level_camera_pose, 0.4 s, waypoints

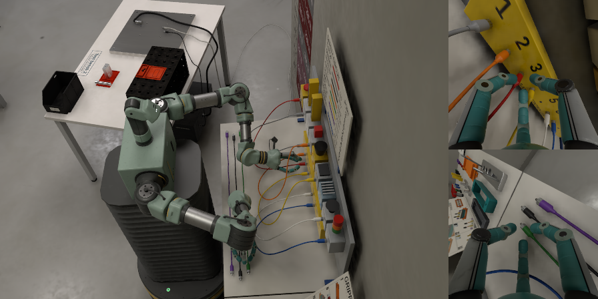R -101 1703 773, 1 67 -74, -1 74 67, 28, tips 0 -22 147, 19 11 146, -19 11 147. L 154 1666 1216, 95 32 2, 32 -95 0, 26, tips 0 21 147, 18 -10 146, -18 -10 147. Base. Camera 2553, -8 78 62, 99 11 0
R475926443501567426499574567028t500500500i500500500m500500500 L539917554595532502532405500026t500500500i500500500m500500500 B500500500

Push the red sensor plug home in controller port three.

Rm499500500 L538919554595533502533405501022t500497500i498501500m503501500
